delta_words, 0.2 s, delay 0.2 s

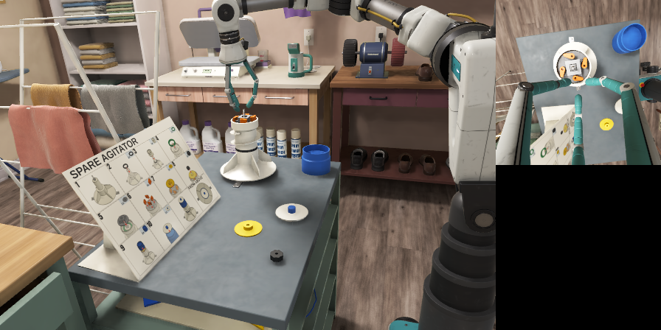R -44 329 1215, 8 99 12, 53 6 -84, 32, tips 0 -23 199, 19 11 200, -19 11 199. Base. Camera 586, -3 41 91, 100 7 0

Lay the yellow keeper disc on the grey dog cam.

R up 2 near 7 tipaway 0 open 1t500500500i500501500m499500500 B500500500
